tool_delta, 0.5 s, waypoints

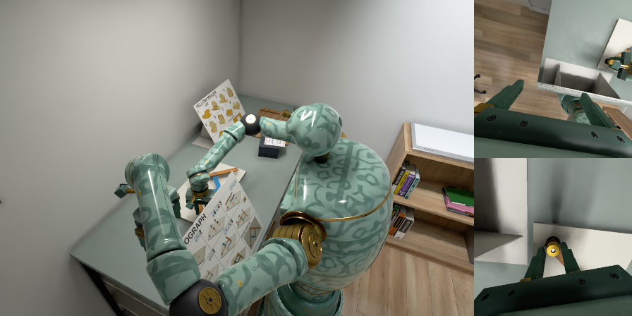R -140 880 725, 0 100 0, -99 0 10, 30. L -192 592 424, 0 100 0, 43 0 90, 110. Base. Camera 937, 0 63 78, 100 -1 0

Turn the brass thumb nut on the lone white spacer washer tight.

R500499500500500498484 L500500500 B500500500
